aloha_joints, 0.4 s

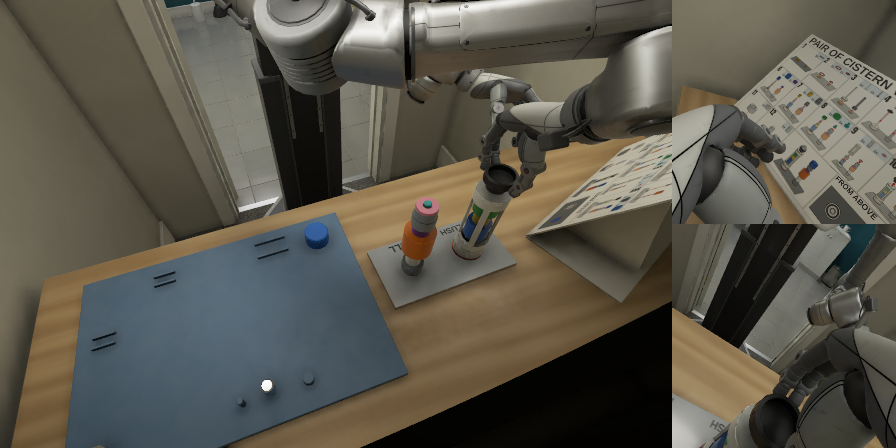R joints 83 -3 -54 50 102 -110 -103, 556 167 213, 0 0 -100, -100 7 0, 47, tips 13 18 134, 25 81 135, 7 81 135, -11 44 71. L joints -32 18 -20 132 -54 -60 142, 399 362 133, 89 -6 -46, -7 -100 0, 104, tips 9 10 133, 25 -112 135, 6 -113 135, -11 -113 131. Torso joints 785. Base. Camera 845 -191 600, -59 18 -79, 33 94 -3
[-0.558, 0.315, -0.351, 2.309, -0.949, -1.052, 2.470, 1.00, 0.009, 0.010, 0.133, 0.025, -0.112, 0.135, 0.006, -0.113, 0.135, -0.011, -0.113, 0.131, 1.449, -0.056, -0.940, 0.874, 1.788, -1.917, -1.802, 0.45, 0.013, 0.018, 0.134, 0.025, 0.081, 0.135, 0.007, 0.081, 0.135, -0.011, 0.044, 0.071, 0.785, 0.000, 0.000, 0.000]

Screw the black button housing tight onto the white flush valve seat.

[-0.558, 0.315, -0.351, 2.309, -0.949, -1.052, 2.470, 1.00, 0.009, 0.010, 0.133, 0.025, -0.112, 0.135, 0.007, -0.113, 0.135, -0.011, -0.113, 0.131, 1.449, -0.057, -0.941, 0.873, 1.788, -1.917, -1.803, 0.29, 0.014, 0.023, 0.133, 0.026, 0.078, 0.135, 0.007, 0.078, 0.135, -0.011, 0.043, 0.071, 0.785, 0.000, 0.000, 0.000]
